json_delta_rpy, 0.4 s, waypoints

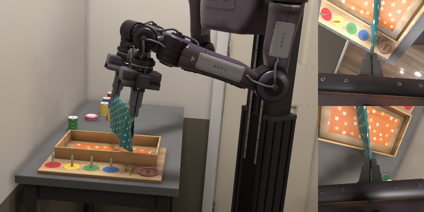R 392 -168 187, 25 -2 -97, 96 -14 25, 2. L 422 49 186, 14 -2 -99, -98 13 -14, 2. Base. Camera 907 1138 522, -45 -86 -26, -89 45 6

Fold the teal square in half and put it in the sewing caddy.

{"right": {"position": {"x": 2.4, "y": -2.6, "z": -0.3}, "rotation": {"roll": -0.2, "pitch": 0.5, "yaw": 1.3}, "grip": 0.00}, "left": {"position": {"x": -2.7, "y": -2.2, "z": -0.2}, "rotation": {"roll": -0.1, "pitch": 0.2, "yaw": 1.3}, "grip": 0.00}}
